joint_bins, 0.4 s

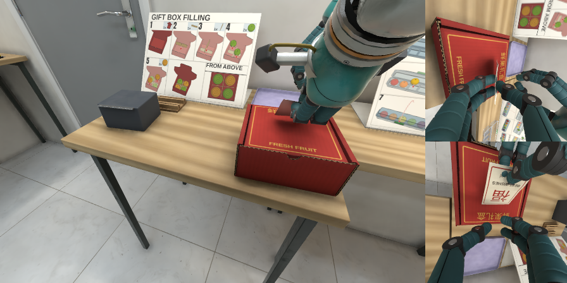R joints 86 32 -58 62 89 -83 -60, 580 -32 160, -2 30 -95, -25 92 30, 14, tips 0 -16 145, 12 15 147, -12 15 146. L joints 84 26 -77 110 -150 99 102, 491 -21 153, 71 5 -70, 70 6 71, 0, tips 0 6 145, 12 -7 146, -12 -6 146. Torso joints 470. Base. Head 20 37. Camera 189 30 274, 75 27 -61, 34 -94 0

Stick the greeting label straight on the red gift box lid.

118 130 135 138 132 138 129 30 128 128 128 128 128 128 128 128 128 137 134 116 125 133 113 128 0 128 128 128 128 129 127 128 128 128 127 128 128 128 128 128
